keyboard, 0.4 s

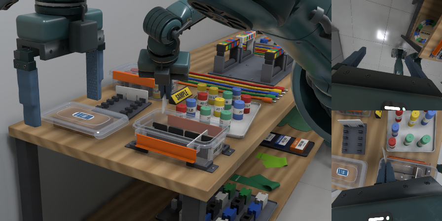R 14 347 1005, 7 86 50, 99 0 -13, 2. L -127 213 563, 0 100 0, 50 0 86, 110. Base. Camera 1213, 1 36 93, 100 -4 0

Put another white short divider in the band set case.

R> d25 f3 s40 e15 x2
